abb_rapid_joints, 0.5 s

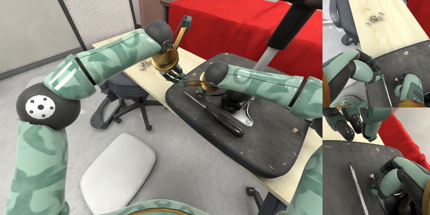R joints 134 23 52 90 90 62 -102, 500 -133 57, 5 -1 -100, 96 -26 5, 0, tips 15 32 90, 16 45 92, 5 37 58. L joints 131 2 68 58 -60 -71 123, 484 -51 142, 14 -72 -68, -55 -63 55, 6, tips 14 -35 104, 18 -55 106, 3 -53 105. Torso joints 307. Camera 132 2 422, 63 2 -78, 4 -100 0
T_ROB_R: MoveAbsJ [133.8,23.4,51.8,89.9,90.5,62.5,-102.2], vmax, fine, tool0;
T_ROB_R: g_MoveTo 0.0;
T_ROB_R: Set_thumb [14.6,31.9,89.7];
T_ROB_R: Set_index [15.6,45.3,91.6];
T_ROB_R: Set_middle [5.4,36.6,57.5];
T_ROB_L: MoveAbsJ [131.2,1.6,68.4,58.5,-59.5,-71.2,122.7], vmax, fine, tool0;
T_ROB_L: g_MoveTo 6.4;
T_ROB_L: Set_thumb [14.3,-34.7,103.6];
T_ROB_L: Set_index [17.6,-54.8,105.7];
T_ROB_L: Set_middle [3.3,-52.7,105.3];
Set_torso [306.8];

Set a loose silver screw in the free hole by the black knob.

T_ROB_R: MoveAbsJ [134.4,23.3,52.4,88.8,91.8,63.4,-103.9], vmax, fine, tool0;
T_ROB_R: Set_thumb [14.8,34.7,88.7];
T_ROB_R: Set_index [15.9,41.4,90.1];
T_ROB_R: Set_middle [5.4,36.6,53.9];
T_ROB_L: g_MoveTo 6.2;
T_ROB_L: Set_thumb [14.4,-34.7,103.6];
T_ROB_L: Set_index [17.6,-54.3,105.6];
